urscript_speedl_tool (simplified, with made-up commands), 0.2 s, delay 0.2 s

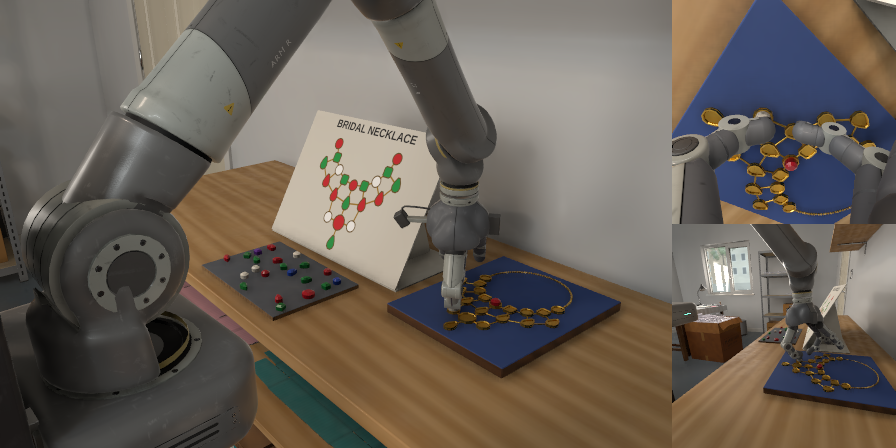R 188 485 909, 2 100 7, 28 -7 96, 16, tips 0 -21 161, 30 123 159, 0 18 160, -30 124 157. Camera 1324, -1 36 93, 100 3 0

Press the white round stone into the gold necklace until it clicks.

speedl(in_tool([0.149, -0.128, -0.016, 0.02, -0.04, 0.88]), a=5)
rq_move(222)
set_thumb([0.000, 0.009, -0.015])
set_index([0.000, 0.000, 0.000])
set_middle([0.000, 0.000, 0.000])
set_ring([0.000, 0.000, 0.000])
